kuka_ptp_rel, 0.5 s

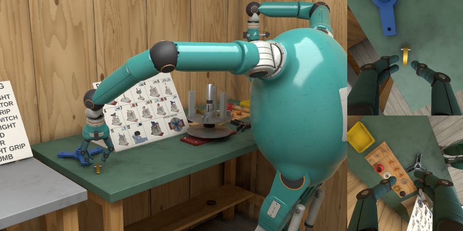R joints 112 92 -90 109 111 -91 -104, 400 -345 313, -1 0 -100, -80 60 0, 37, tips 0 -27 145, 12 26 147, -12 27 147. L joints 74 88 -102 70 -49 47 -149, 454 573 56, 21 -16 -96, -61 -79 -1, 25, tips 0 21 145, 12 -21 146, -12 -21 146. Torso joints 481. Base. Camera -708 1471 604, 64 -72 -26, -75 -66 -1

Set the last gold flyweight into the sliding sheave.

R: GRIP(36.9)
L: PTP_REL {A1 -2.79, A2 -2.70, A3 0.62, A4 -2.19, A5 1.10, A6 -2.07, A7 -0.63}
L: GRIP(19.6)
L: SET_thumb({thumb_x 0.0, thumb_y -4.3, thumb_z -1.0})
L: SET_index({index_x 0.0, index_y 3.1, index_z -0.5})
L: SET_middle({middle_x 0.0, middle_y 3.5, middle_z -0.5})
